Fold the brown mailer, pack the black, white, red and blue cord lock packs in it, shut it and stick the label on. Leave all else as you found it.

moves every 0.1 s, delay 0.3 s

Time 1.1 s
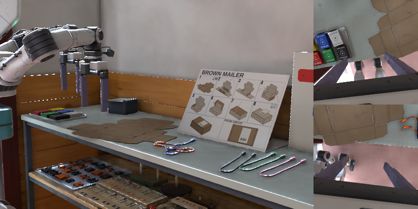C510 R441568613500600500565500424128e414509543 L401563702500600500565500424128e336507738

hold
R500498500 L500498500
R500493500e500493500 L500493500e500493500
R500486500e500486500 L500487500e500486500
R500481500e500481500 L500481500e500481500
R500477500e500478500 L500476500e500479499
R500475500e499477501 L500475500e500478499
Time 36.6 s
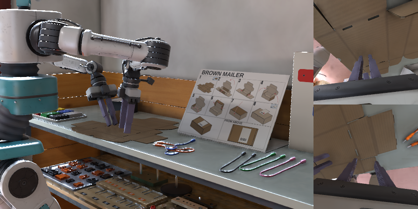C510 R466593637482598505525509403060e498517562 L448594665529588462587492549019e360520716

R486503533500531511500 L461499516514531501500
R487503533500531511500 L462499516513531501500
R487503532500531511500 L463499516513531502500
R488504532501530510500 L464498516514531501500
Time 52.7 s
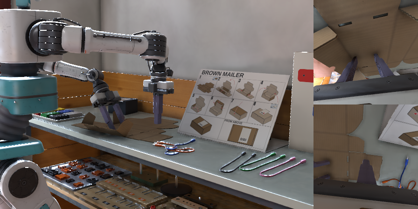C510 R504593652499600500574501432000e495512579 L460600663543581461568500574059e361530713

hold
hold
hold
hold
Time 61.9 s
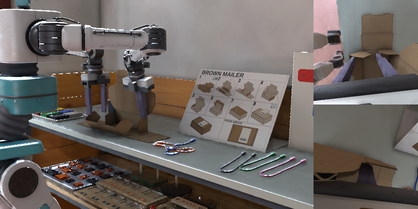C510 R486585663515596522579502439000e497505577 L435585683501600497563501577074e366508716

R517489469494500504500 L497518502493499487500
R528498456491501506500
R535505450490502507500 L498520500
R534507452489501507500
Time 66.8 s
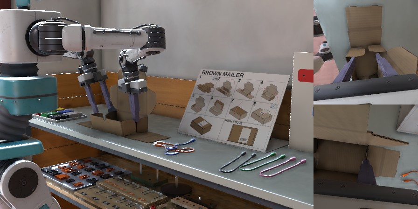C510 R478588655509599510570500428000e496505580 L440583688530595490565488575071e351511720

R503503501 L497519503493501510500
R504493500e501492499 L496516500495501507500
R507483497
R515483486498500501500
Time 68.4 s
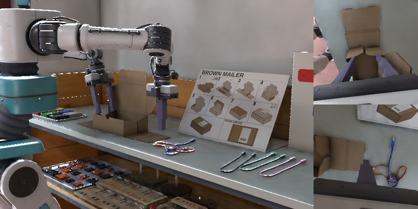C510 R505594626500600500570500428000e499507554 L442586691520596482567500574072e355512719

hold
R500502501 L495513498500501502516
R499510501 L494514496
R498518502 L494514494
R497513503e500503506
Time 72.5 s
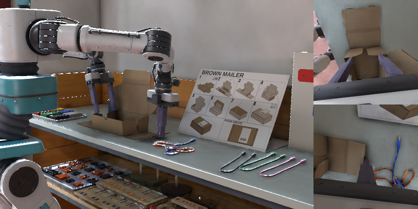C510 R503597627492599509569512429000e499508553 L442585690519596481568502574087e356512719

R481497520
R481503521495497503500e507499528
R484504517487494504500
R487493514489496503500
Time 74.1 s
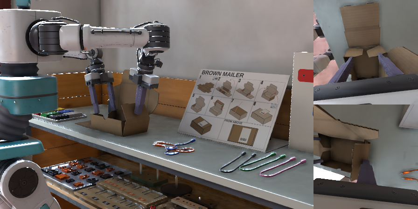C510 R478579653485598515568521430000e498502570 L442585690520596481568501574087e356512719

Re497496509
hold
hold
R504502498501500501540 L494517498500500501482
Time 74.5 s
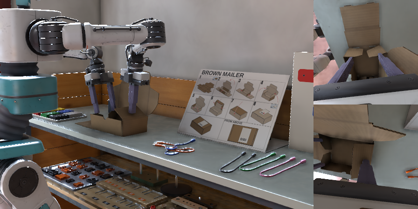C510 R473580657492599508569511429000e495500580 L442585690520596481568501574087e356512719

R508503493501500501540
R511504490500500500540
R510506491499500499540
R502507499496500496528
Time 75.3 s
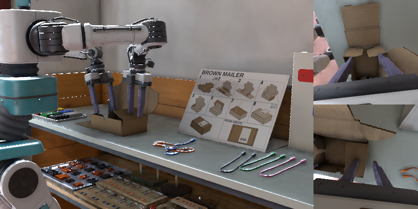C510 R476582655497600503570504429050e495499582 L442585690519596480567501574075e355512719

R502523505
R504523504499500499500
R505522503498500498500
R509518499496500496500
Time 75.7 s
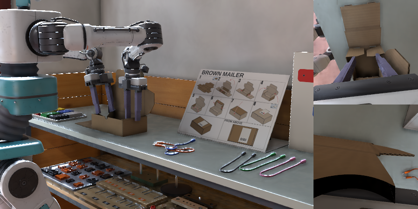C510 R474589658500600500570500429050e493503588 L442586690520596481567501574069e355512719

R513514495494500494500
R509508496495500495500
hold
hold
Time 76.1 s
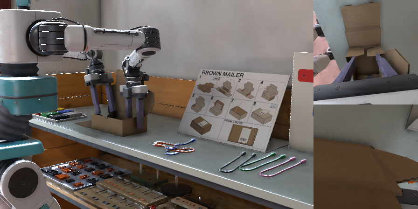C510 R478597657505600494570492429051e491506592 L442586690520596481567501574069e355512719

hold
R501501501500500500493
R501502501
hold
R501502501
R501502501499500500493
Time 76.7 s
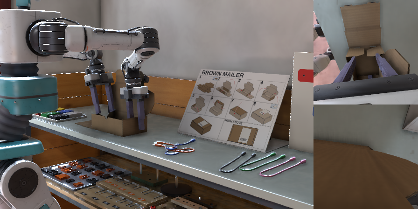C510 R478597657507599493570490429051e490506593 L442586690520596481567501574069e355512719

R501503501
R501503501500500500493
hold
R501502501500500500493
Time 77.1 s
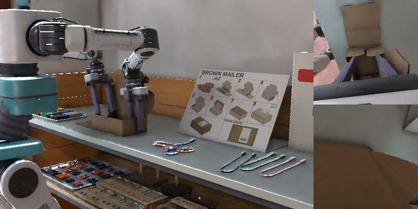C510 R478598657507599492570489430038e490506593 L442586690520596481567501574069e355512719

hold
R501502500500500500493
hold
R500502501499500500493
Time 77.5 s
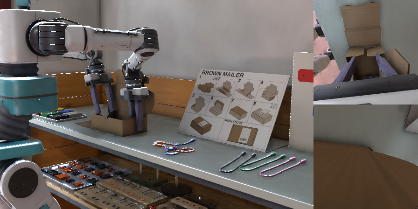C510 R479598657507599493570490430024e490507593 L442586690520596481567501574069e355512719

R500501501
R499500502500500500495
R499499502
R499500502499500499495
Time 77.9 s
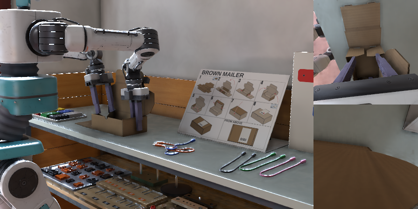C510 R479598657507599493570490430014e490507593 L442586690520596481567501574069e355512719

hold
hold
L496497498501501501460
L497482496503502500460
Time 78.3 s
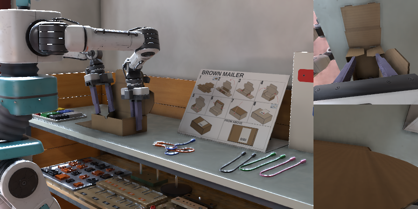C510 R479598657506600494570491429012e491507592 L441586690519596481567501574069e355512719

L504477489511510496460
L507484481520519495500
L510493476524522495500e528481493
L511498476525523494460e531485491
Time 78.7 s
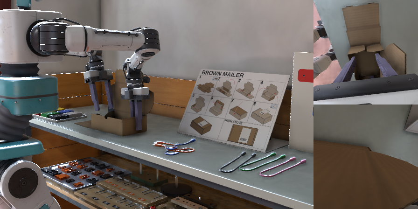C510 R479598657506600494571491430012e491507592 L441580688520597487572494569069e356509719

L511499476525523493469e533489487
L511498475524523493500
L512498475525523494500
L512498475525523494500
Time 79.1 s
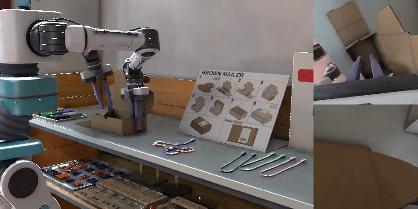C510 R479598657506600494571491430012e490506592 L446578677530594516589467532019e370502715

L513496474525523494500
L514496474525523494500
L518499471524522494500
L524502469521520494500
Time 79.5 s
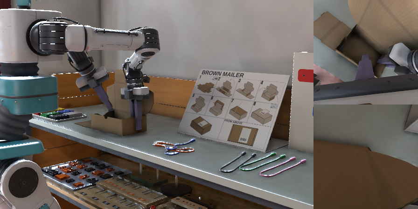C510 R479598657506600494571492430012e490506592 L451576665548580536588455484000e387499705

L529508473513513496500
L531514479505505499500
L522516488501501500500
L511516496500501500500
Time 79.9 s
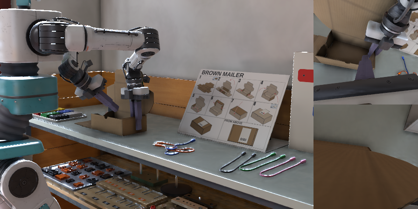C510 R479598657506600494571492430012e490506592 L461577652565563542574459447000e402500689

R501504499 L503514500
R500505499 L500513499
R500507499 L500515497
R500510499 L500518497
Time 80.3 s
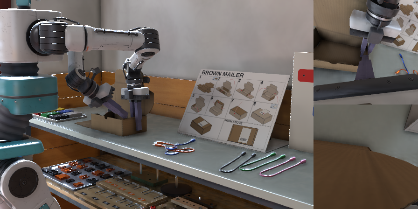C510 R479598657506600494570492430012e491507592 L468582650566561543573459445000e405504684

R500513500 L500522496
R500513500498500499504 L501522495
R500512500 L500521493
L501520493
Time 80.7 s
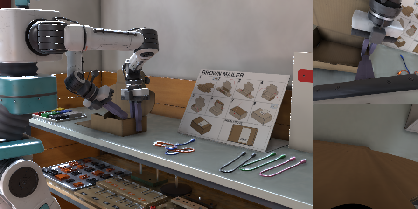C510 R479599657506600494571491430013e490507592 L468584651567559545573458445000e405506683

hold
hold
R500511499
hold
hold
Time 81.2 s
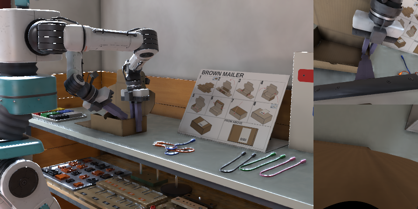C510 R479600657506600494571492430013e490508592 L468584651568557546572458445000e406506682

R500509499 L500504495
R500507499 L496489498
R500504499 L481477508496501504500
R500502499 L465474525497501504500
L460485539495503510500
L460496548493505517500
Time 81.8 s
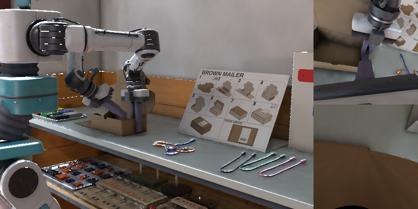C510 R479600657506600495571492430013e491508592 L464579652566562543574460446000e403501687

L461503553491507520500
R500502499 L461507554490508521500
L461507553490508522500
L462506553491508522500
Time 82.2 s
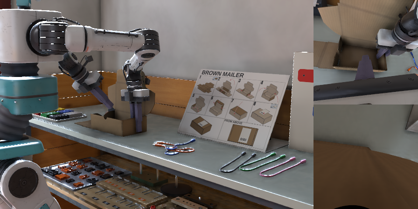C510 R479600657506600495571492430013e491508592 L447576672553579531577471443000e378487709

L463505553491508522500e455495509
L463506553491508522500e465510509
L463509550491508521500
L465514545492507518500
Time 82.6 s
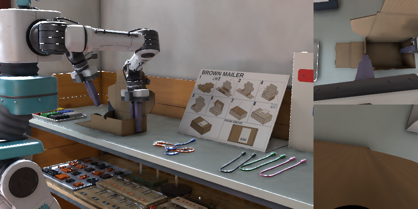C510 R479600657506600494571492430013e491507592 L432578693531594516577485438000e356480716

L472523534495505513500
L479532523498503507500
L485537515499501503500e498524504
L489535511500500501500e498523503
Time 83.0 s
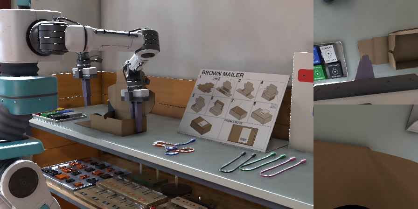C510 R479600657506600494571492430013e491508592 L415584716503600500572498431000e344487719

L495521506e498514502
L499506502e498505501
Le499500500
hold
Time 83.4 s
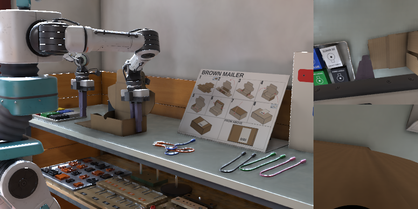C510 R479600657506600494571492430013e491507592 L410598721500600499572499430000e343496721

hold
hold
hold
L500500499
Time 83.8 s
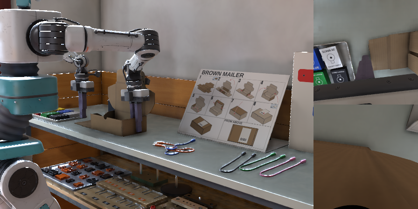C510 R479600657506600494571492430013e490508592 L410598721500600499572499430000e343496721

hold
hold
L499501500
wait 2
L501510500
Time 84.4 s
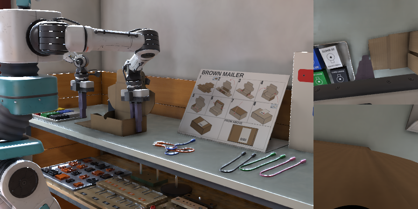C510 R479600657506600494571492430013e490508592 L410598720500600499571500430000e343496721

L501517499501501500500
L502513498
L504504496
L506501495
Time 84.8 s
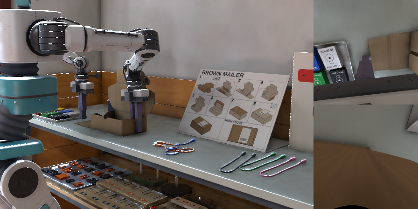C510 R479600657506600494571492430013e490508592 L410601720500600500571500430000e344498721

L506500495
L504498496
L504495496
L504491496
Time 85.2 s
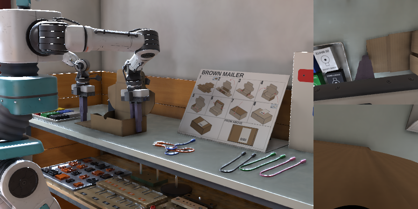C510 R479600657506600494571492430013e491508592 L411602719499600501571501430000e346498721

L504489496
L504492497
hold
hold
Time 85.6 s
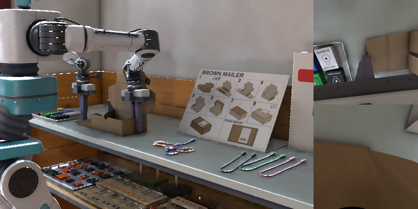C510 R479600657506600494571492430013e491508592 L412599718499600501571501430000e346497721

L503499498
L503499498498500498500
L504498496491500490500
L505496495483500480500
L507494493483499474500
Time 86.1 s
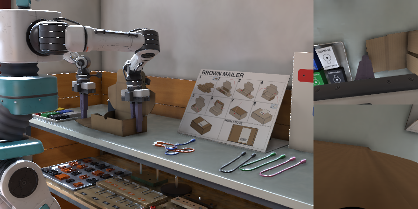C510 R479600657506600494571492430013e491508592 L412598718499600501571501430000e346497721

L510492491488497473500e450514495
L515492486494497481500e473506496
L520494481497499491500
L522500479496503504500
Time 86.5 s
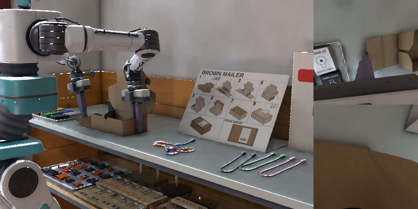C510 R480600657506600494571491430013e491508592 L413597717528594482568467434000e324503720

L516502485496505513500
L514491487498504510500
L513481488
L513478488500500501500
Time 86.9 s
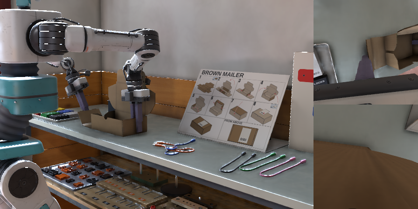C510 R479600657506600494570492430013e491508592 L420595710532591476565460436000e332503721

L515479485501500501500
L517482483502500502500
L517485483503500503500e523486498
L518489483504500504500e529483496
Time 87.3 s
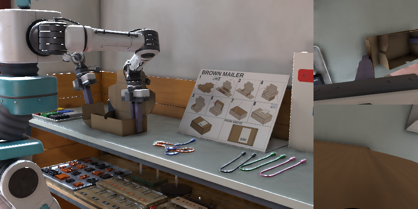C510 R479600657506600494570492430013e491508592 L425587705525593475566464434000e338498721

L518491482504500505500e531487495
L518494482505500505500e533489493
L519497482506500506500
L518501482507500507500
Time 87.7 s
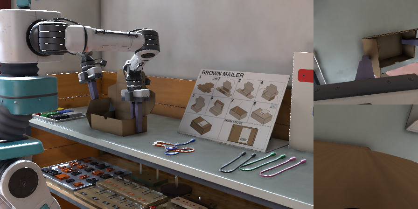C510 R479600657506600494570492430013e491508592 L433581698520596480568472433000e350492719

L517502484507500506500
L512501489504500503500
hold
hold
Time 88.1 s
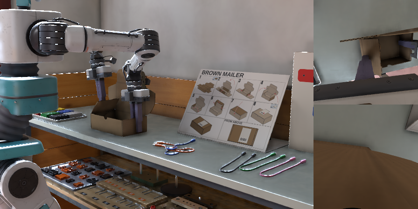C510 R479600657506600494570492430013e491508592 L440580691511599488570484431000e363488716

hold
hold
L496501504499500500540
L492502508499500500540
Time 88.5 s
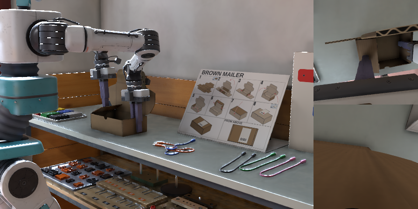C510 R479600657506600494571492430013e491508592 L442580688508599492571489430000e369487713

L489504511500500500540
L490505511501500501540
L497507504504500505540
L505511497508500508525
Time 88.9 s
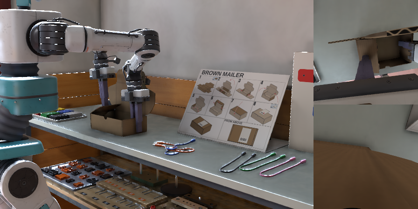C510 R479600657506600494570492430013e490508592 L440580690509599491571488430000e366488715

L508515495507500506500
L506517497503500503500
L503519501e511508496
L503521503
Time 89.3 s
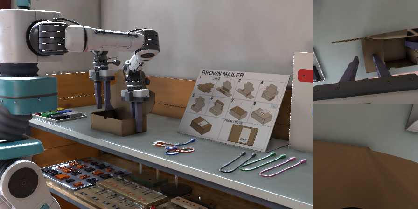C510 R479600657506600494570492430013e490508592 L440584691501600499571498430050e374488711

L504520504501500500500
L502519506502500501500
L498515509504500504500
L494512512506500507500
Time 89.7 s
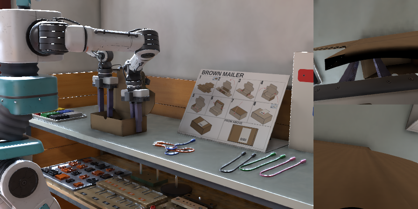C510 R479600657506600494570492430013e490508592 L442592691499600500571500430050e378492710

L496506508505500505500
hold
hold
R500501499498500498510 L499501502500500500493
